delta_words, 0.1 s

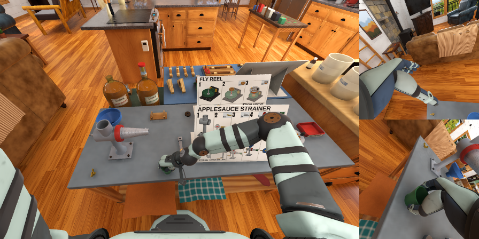R -61 657 233, 0 100 0, -96 0 27, 28, tips 13 18 104, 20 59 105, 5 58 105, -9 34 54. L -444 107 275, -28 87 40, 82 0 57, 81, tips 13 10 103, 18 -89 104, 3 -89 105, -11 -90 102. Base. Head 0 50. Camera 678, 0 77 64, 100 0 0

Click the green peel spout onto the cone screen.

R right 0 close 15t502525492i499488496m500489496r500500499 B500500500
